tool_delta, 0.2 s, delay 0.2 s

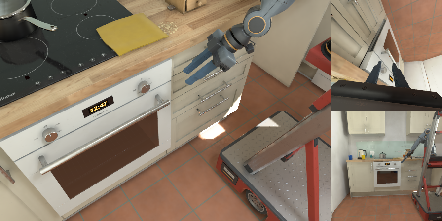R 74 662 694, -66 75 -2, 11 7 -99, 40. Camera 1515, -1 77 63, 100 1 0

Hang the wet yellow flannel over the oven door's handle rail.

R425481443484503485508
